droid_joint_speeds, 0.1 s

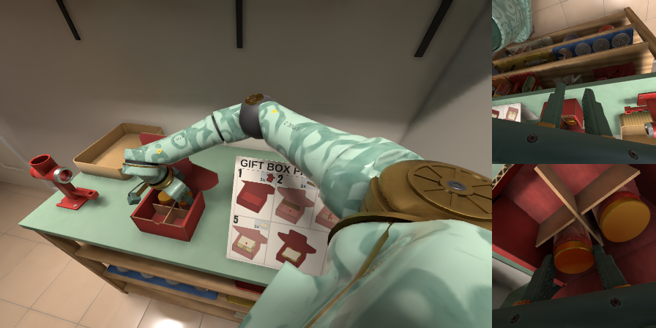R joints 90 28 -106 82 -138 104 -69, 533 -223 85, 3 -33 -94, 100 8 0, 50. L joints 80 53 -64 91 132 -107 -20, 521 255 237, 2 -39 -92, 100 0 2, 24. Torso joints 338. Base. Head -48 42. Camera 122 -62 581, 50 -55 -67, -74 -67 0

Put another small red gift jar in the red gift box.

[-0.07, -0.05, -0.01, -0.09, -0.01, -0.07, 0.02, 0.64, 0.00, -0.01, 0.00, -0.02, 0.00, 0.00, -0.01, 0.78, 0.000, 0.000, 0.000, 0.00, 0.00, 0.00]
